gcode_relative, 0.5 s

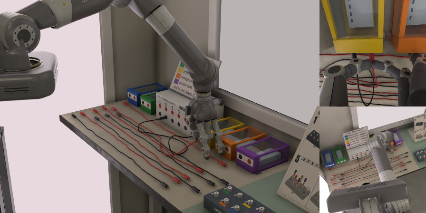R 659 89 821, -2 8 -100, 34 -94 -9, 0, tips 0 -13 159, 30 95 176, 0 8 160, -30 95 176. Base. Camera 293 -1493 1590, 13 92 -36, 99 -14 -1

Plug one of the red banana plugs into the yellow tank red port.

G91 G1 X4.3 Y3.6 Z0.9
